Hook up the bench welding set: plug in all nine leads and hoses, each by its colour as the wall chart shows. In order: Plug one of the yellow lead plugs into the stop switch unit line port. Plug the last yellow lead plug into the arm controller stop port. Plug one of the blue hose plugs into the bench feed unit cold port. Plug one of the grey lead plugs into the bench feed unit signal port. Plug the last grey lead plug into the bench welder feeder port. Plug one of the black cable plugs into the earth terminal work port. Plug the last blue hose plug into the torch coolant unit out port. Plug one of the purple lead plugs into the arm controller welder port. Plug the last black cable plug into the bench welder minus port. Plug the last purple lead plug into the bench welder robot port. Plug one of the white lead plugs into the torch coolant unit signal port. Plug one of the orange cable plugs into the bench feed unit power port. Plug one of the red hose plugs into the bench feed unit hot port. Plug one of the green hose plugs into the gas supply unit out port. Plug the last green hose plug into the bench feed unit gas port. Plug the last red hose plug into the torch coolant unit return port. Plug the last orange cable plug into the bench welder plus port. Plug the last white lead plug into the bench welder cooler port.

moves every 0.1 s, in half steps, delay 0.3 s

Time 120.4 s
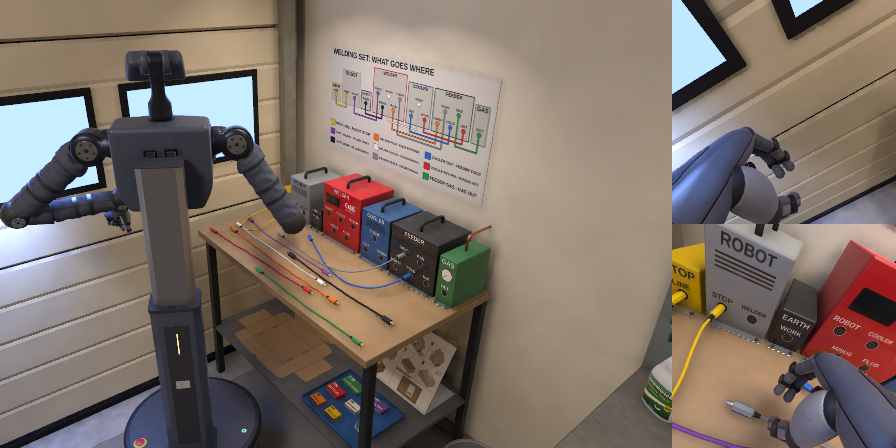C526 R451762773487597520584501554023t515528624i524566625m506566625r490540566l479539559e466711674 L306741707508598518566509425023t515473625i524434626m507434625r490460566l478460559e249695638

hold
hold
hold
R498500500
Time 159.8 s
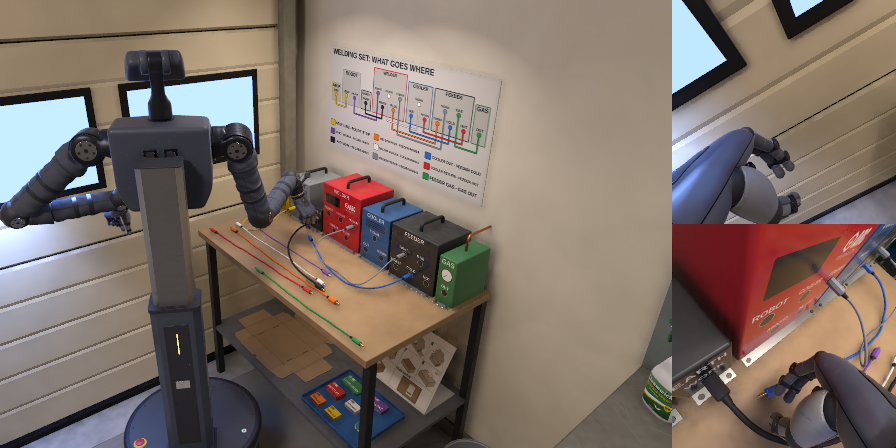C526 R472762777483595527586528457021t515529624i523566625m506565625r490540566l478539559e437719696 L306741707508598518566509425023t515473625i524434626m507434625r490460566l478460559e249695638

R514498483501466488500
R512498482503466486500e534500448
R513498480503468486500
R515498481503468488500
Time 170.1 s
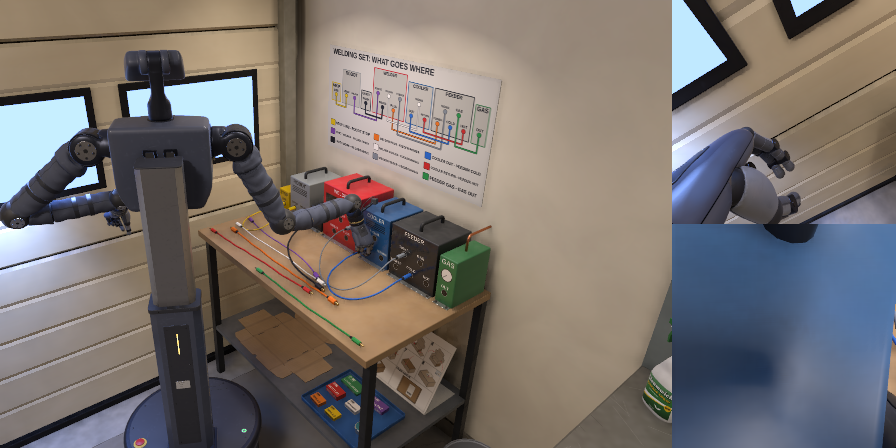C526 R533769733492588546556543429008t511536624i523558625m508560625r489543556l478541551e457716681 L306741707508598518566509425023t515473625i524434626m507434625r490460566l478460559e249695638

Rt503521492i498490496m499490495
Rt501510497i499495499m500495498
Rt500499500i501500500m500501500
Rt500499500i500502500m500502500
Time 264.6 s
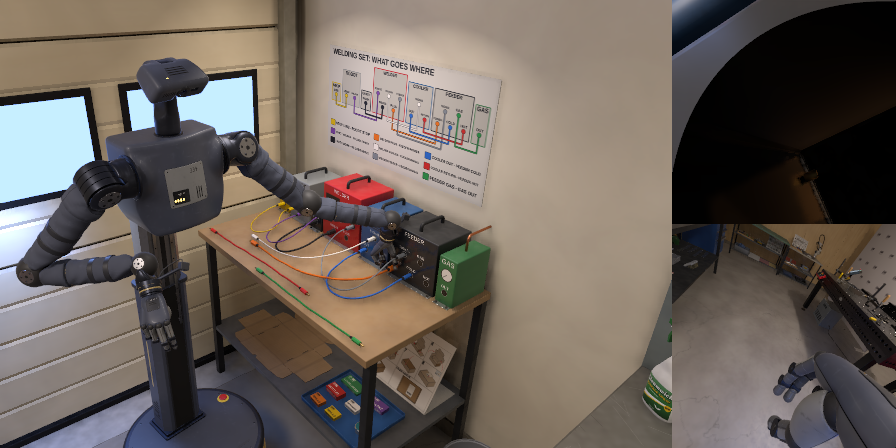C526 R394741543519598497530491405023t515528624i524566626m506566625r490541566l478539560e296704570 L559770701538590480565458437027t515475625i524433625m506433625r490459562l478460556e479698684

L485480501r500500502l501500501
L471474491r500501501e461520528
L455470481r500501501
L440476466l500501501
L436484457
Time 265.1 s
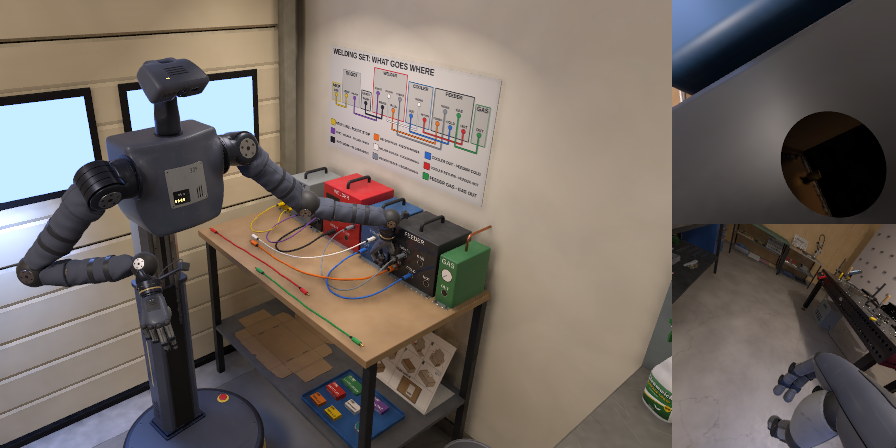C526 R394741543519598497530491405023t515528624i524566626m506566625r490541566l478539560e296704570 L557767701538590480565458437027t515474625i524433625m506433625r490459566l479460559e475700688

L460492470
L486498489
hold
hold
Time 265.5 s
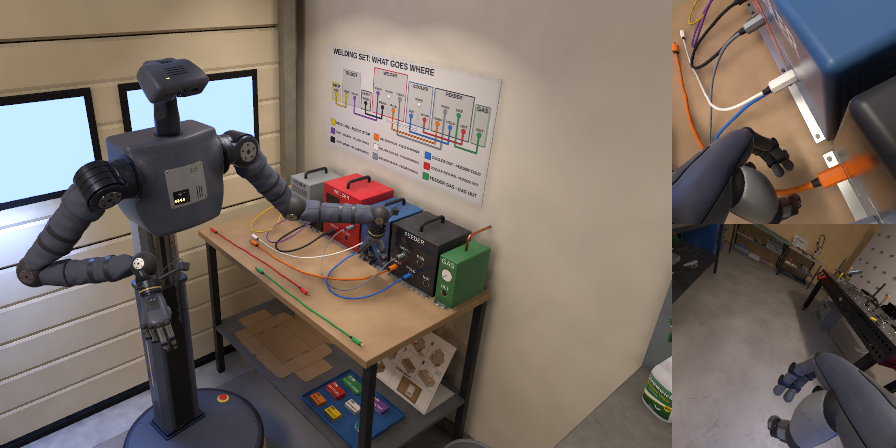C526 R394741543519598497530491405023t515528624i524566626m506566625r490541566l478539560e296704570 L544762694539590480565458437027t515474625i524433625m506433625r490460566l479461560e463707691

L487494485502514502500
L470486470505528503500
L461484464505534503500
L463484465505534503500
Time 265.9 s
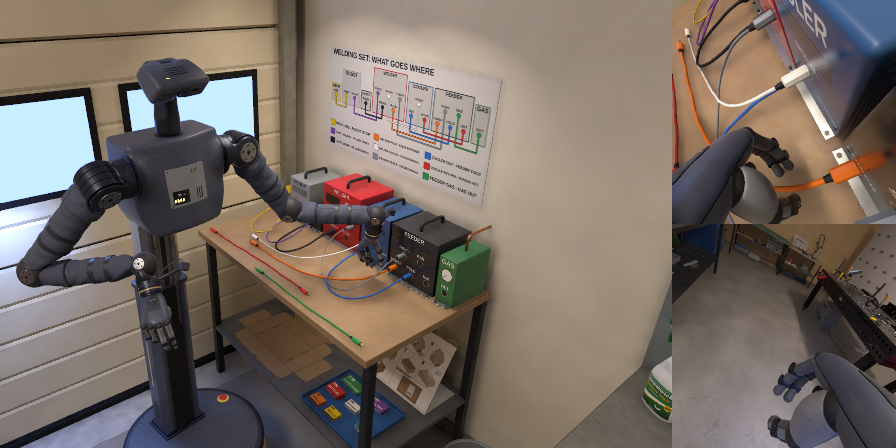C526 R394741543519598497530491405023t515528624i524566626m506566625r490541566l478539560e296704570 L544762693538590479564458436027t515474625i524433625m506433625r490460566l479461560e461708691

L464484467505534503500
L465486465505534503500e476498523
L465486465505534503500
L465484465506532501500
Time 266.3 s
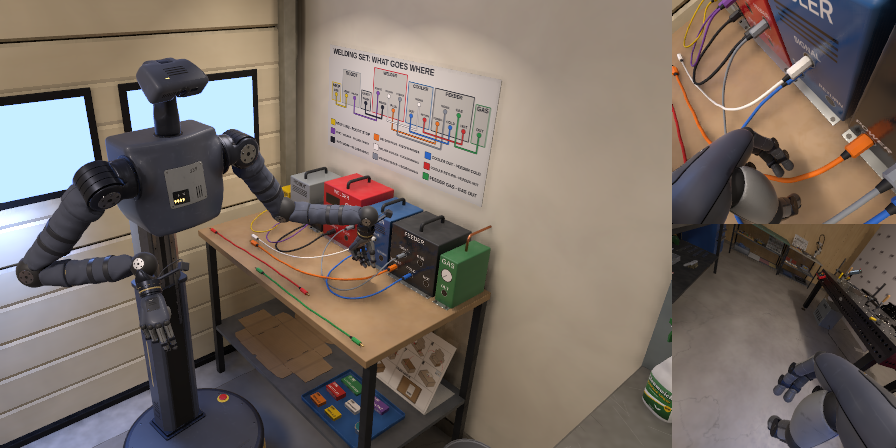C526 R394741543519598497530491405023t515528624i524566626m506566625r490541566l478539560e296704570 L535758685530592475547463420027t515474625i524433625m506433625r490460566l479461560e454709695

L464484467506532501500
L464484467508534502500
L465484465508534502500
L468486468506530501500
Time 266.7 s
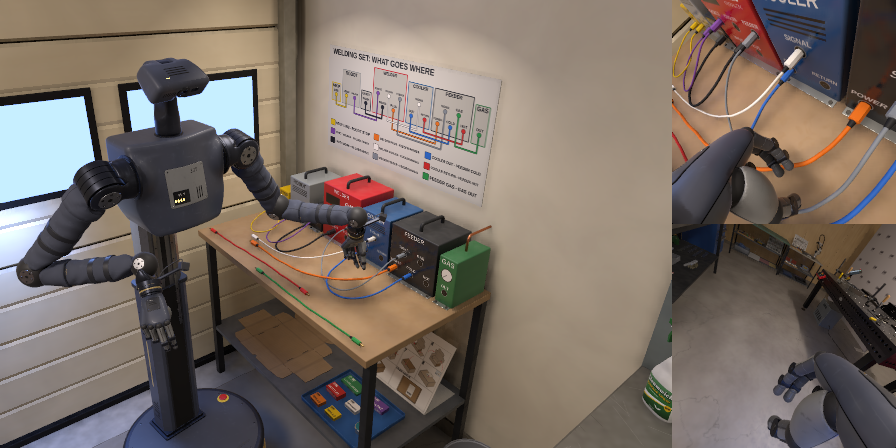C526 R394741543519598497530491405023t515528624i524566626m506566625r490541566l478539560e296704570 L527755677522594473526468409027t515474625i524433625m506433625r490460566l479461560e449709700

L480492481502518500500
L494498492500506500500
hold
hold
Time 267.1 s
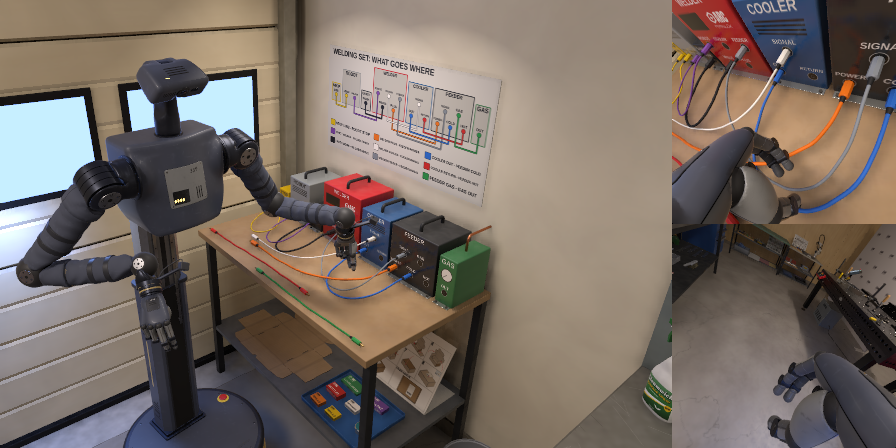C526 R394741543519598497530491405023t515528624i524566626m506566625r490541566l478539560e296704570 L520752671515595474504473404027t515474625i524433625m506433625r490460566l479461560e446708703

hold
B504500499
B511500498
B519500497
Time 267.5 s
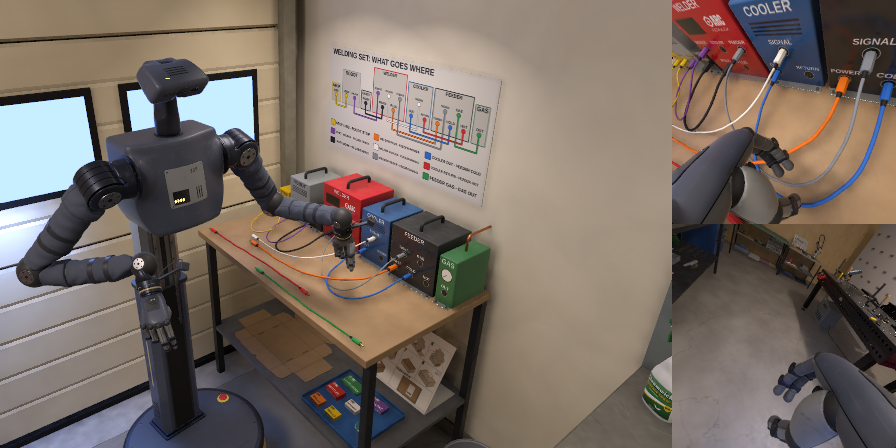C526 R394741543519598497530491405023t515528624i524566626m506566625r490541566l478539560e296704570 L519752670514595473503473404027t515474625i524433625m506433625r490460566l479461560e446708703

B527500495
B534500494
B541500493
B547500492
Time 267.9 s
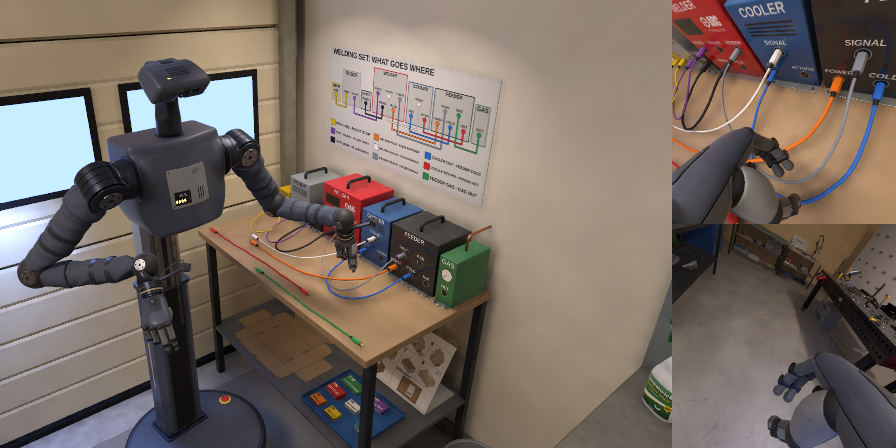C526 R398741539519598497529491405023t515528624i524566626m506566625r490541566l478539560e302704566 L524752666515595473502472404027t515474625i524433625m506433625r490460566l479461560e453708697

B553499491
B558499490
B562499491
B565499491
